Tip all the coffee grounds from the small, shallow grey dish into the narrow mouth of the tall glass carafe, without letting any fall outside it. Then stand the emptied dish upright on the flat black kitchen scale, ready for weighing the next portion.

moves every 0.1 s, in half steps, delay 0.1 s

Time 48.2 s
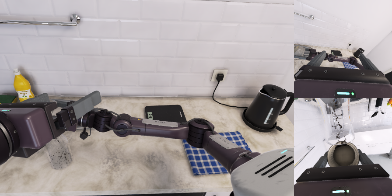C540 R414636390402478502499495400088e558650377 L468565326539527588590468470110e430608223

R510496498498500517500
R510496498500500518500
R510498498500500518500
R512498499500500518500
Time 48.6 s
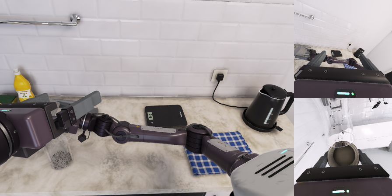C540 R415636390406466502500494400088e556655374 L468565326539527588590468470110e430608223

R512498499499500520500
R512498499498498521500
R512498499498498521500
R512498499498500521500
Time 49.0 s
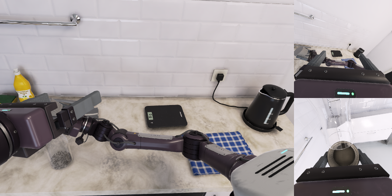C540 R417636390412452501502494400088e553660370 L468565326539527588590468470110e431608223

R512498499498500521500
R512498499499500520500
R510498498500500513500
R507500499500500509500
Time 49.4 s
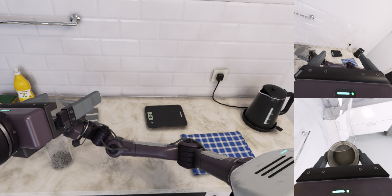C540 R419636390419441502503493400088e549663365 L468565326539527588590468470110e430608223

hold
hold
hold
hold
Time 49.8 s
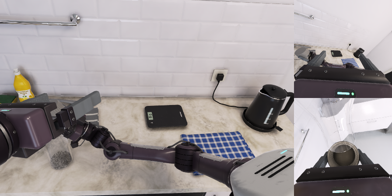C540 R419637390422438502504493400088e547664363 L468565326539527588590468470110e430608223

R505494498
R504492500
R504494500
hold
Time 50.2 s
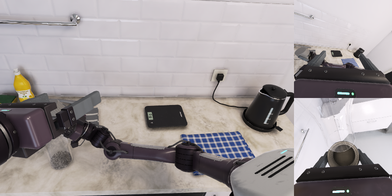C540 R419636390422438502504493400088e547664363 L468565326539527588590468470110e430608223

hold
R513492505505500498500
R523488512514498494500e520478531
R542482524525496486500e546460555
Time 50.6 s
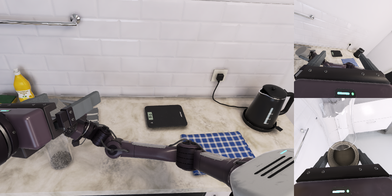C540 R421635391420440498504498400088e550662367 L467565326539527588590468470110e431608223

R557482537533496479500
R573488545542498472500
R581496549546500468500
R586506552548502464500
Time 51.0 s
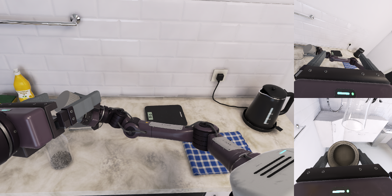C540 R435634401410460482508526404088e570648381 L468565326539527588590468470110e431608223

R588518555546502463500
R591530559545504462500
R595536561544506460500
R598542563544506460500e567430501
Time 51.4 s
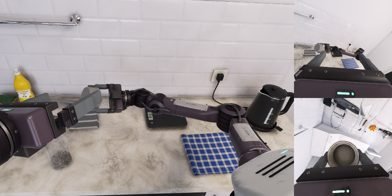C540 R455640414403496478517554417088e590631386 L468565326539527588590469470110e431608223

R601548562543506461500e556438497
R601552562542506463500e547450495
R601554562539504464500
R602554560537504463500
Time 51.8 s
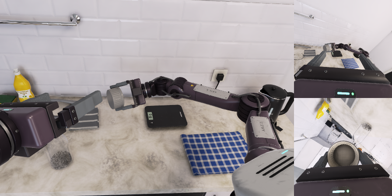C540 R478652428406530486532570436088e603620384 L468565326539527588590469470110e431608223

R602558560538504461500
R602558560538502461500
R603558558537500459500
R603560558538498457500
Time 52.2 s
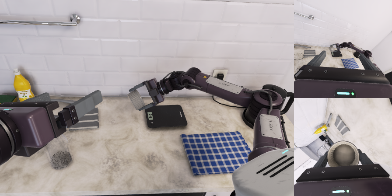C540 R501665442419558500552573457088e608615382 L468565327539527588590469470110e431608223

R601558557537496456500e493476501
R598556554536494453500
R593552551537492451500
R587552545535490451500
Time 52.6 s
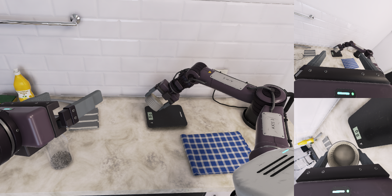C540 R520677453439578514574562476088e608612381 L468565327539527588590469470110e431608223

R578548541533488450500e475502509
R564544533530486450500e467504512
R554544526528484451500e465498511
R539540520526484455500e462500512
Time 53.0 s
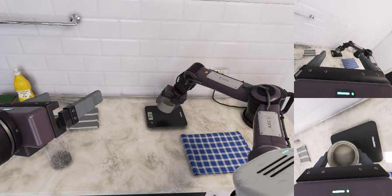C540 R538690462473591530596529498088e603611383 L468565327539527588590469470110e431608223

R526542511519486463500e465508511
R513544505513490475500e469520511
R506544501507494486500
R501534498
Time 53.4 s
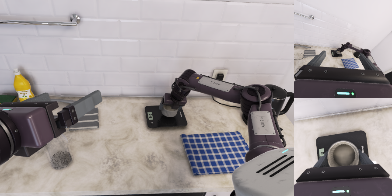C540 R543700465489592538599509508088e599614385 L468565327539527588590469470110e431608223

R499524497
R499512497
R500504496
R500500496
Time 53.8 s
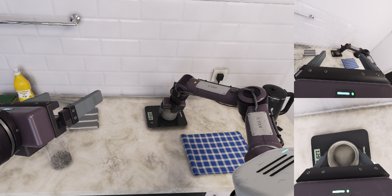C540 R543704465489592539599508508088e598615385 L468565326539527588590469470110e431608223

hold
hold
R500500496500500500522
hold
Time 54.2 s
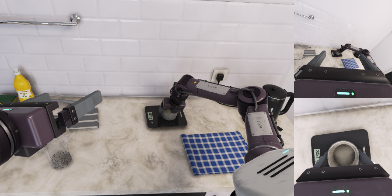C540 R543704465490592539599507509088e597615385 L468565326539527588590469470110e431608223

hold
hold
hold
hold
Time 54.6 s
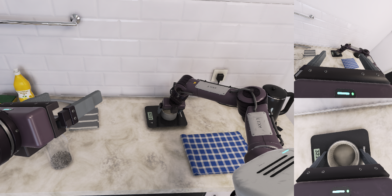C540 R543704465490592539599508509110e597615385 L468565327539527588590469470110e431608223

hold
R501488494
R501478489
R505462482
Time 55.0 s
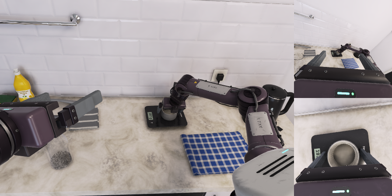C540 R543702464489592539599508509110e599615385 L468565327539527588590469470110e431608223

R509446475
R508428468
R510420464
R510424464
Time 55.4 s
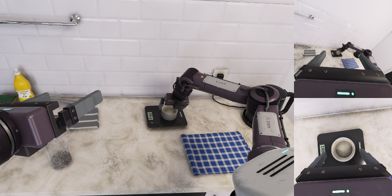C540 R544688458489591539599508509110e607612382 L468565326539527588590469470110e431608223

R508432468
R505450478
R503470486
R502486492
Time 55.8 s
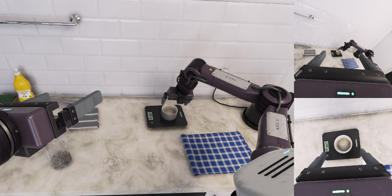C540 R546677453489592539599508509110e611610380 L468565326539527588590469470110e431608223

hold
R502498496
hold
hold
hold
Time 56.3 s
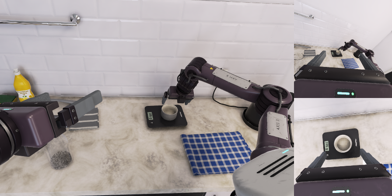C540 R546677453489592539599508508110e611610380 L468565327539527588590469470110e430608223

R498498495
R497498494
hold
hold
hold
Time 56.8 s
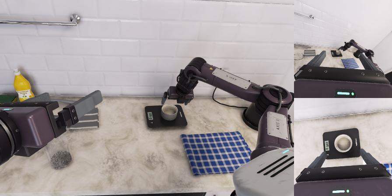C540 R545677453489592539599508508110e611610380 L468565327539527588590469470110e431608223

hold
hold
hold
hold
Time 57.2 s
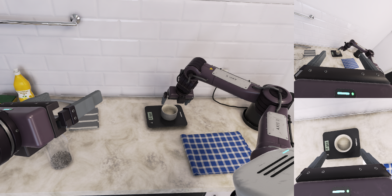C540 R545677453489592539599508509110e611610380 L468565327539527588590469470110e431608223

hold
hold
hold
hold
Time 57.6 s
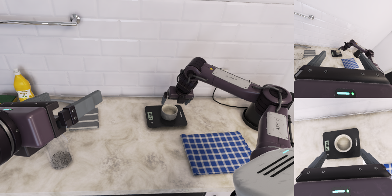C540 R545677453489592539599508508110e611610380 L468565327539527588590469470110e431608223

done
